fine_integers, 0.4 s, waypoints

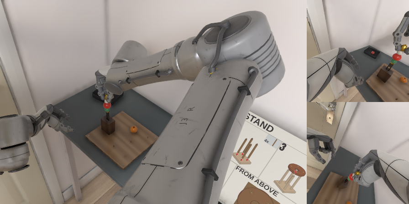R 676 52 184, -1 -1 -100, 50 87 -1, 7, tips 17 40 134, 26 62 135, 7 64 135, -11 44 62. L 585 152 89, 47 -48 -74, -71 -70 0, 15, tips 15 -29 134, 16 -73 136, 7 -47 80, -11 -43 71. Base. Camera 128 -264 737, 72 20 -67, 35 -93 10
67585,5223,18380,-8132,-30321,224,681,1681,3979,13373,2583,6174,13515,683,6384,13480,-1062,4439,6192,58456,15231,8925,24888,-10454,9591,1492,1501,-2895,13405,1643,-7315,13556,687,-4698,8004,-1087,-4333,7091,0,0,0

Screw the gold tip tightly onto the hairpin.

67398,5153,18180,-18039,-25669,105,0,1681,5228,12922,2441,5573,13299,655,5693,13191,-1064,4635,6032,58458,15136,8922,24904,-10471,9582,1531,1487,-2905,13406,1622,-7356,13552,688,-4719,7968,-1087,-4333,7101,-2,-1,5
